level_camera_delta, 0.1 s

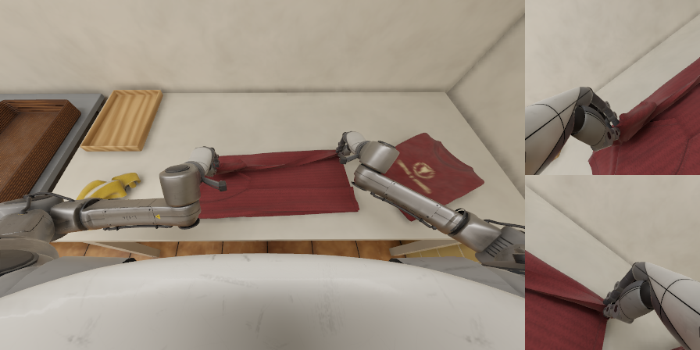R 317 618 460, 0 98 21, 0 -21 98, 0, tips 17 40 136, 25 55 136, 7 56 136, -11 51 131. L -168 552 338, 0 98 21, 1 21 -98, 0, tips 18 -47 132, 25 -62 135, 6 -61 134, -11 -58 131. Base. Head 0 60. Camera 674, 0 87 49, 100 0 0

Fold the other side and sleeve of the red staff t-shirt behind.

R500506497501500500500t503526490i497487495m499494497r500500500 L500518487501500500501t501488495i498510496m500504498r500500500 B500500500 E500500
